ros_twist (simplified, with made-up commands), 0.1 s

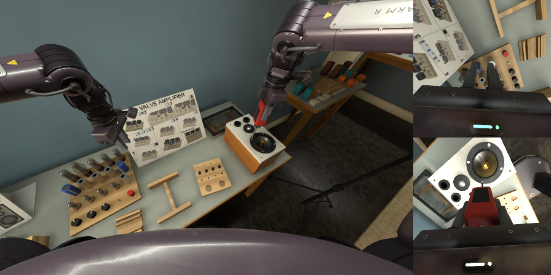R 534 -216 1145, 0 2 -100, -100 -1 0, 42. L 427 302 1091, 0 0 -100, -100 0 0, 18. Base. Head 0 52. Camera 132 1 1507, 61 0 -79, 0 -100 0

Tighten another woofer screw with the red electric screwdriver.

right_twist: {linear: {x: 0.000, y: 0.000, z: -0.028}, angular: {x: 0.00, y: 0.00, z: 0.00}}
right_gripper: {position: 0.032}
left_twist: {linear: {x: -0.004, y: -0.001, z: 0.002}, angular: {x: 0.00, y: 0.00, z: 0.00}}
left_gripper: {position: 0.018}
cmd_vel: {linear: {x: 0.000, y: 0.000}, angular: {z: 0.00}}
head: {pan: 0.00, tilt: 0.00}
